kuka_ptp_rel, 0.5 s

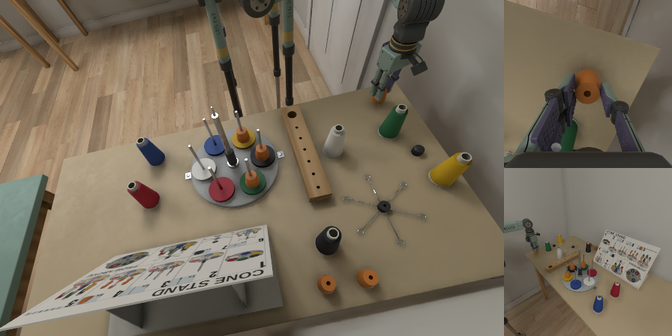R joints -103 93 86 114 86 92 -26, 538 325 60, 0 0 -100, -26 97 0, 34. Torso joints 600. Base. Camera 1045 -108 646, -50 -2 -87, 18 97 -13

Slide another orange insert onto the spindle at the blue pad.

PTP_REL {A1 4.69, A2 6.09, A3 -9.90, A4 8.01, A5 -11.10, A6 4.25, A7 -12.36}
GRIP(30.7)
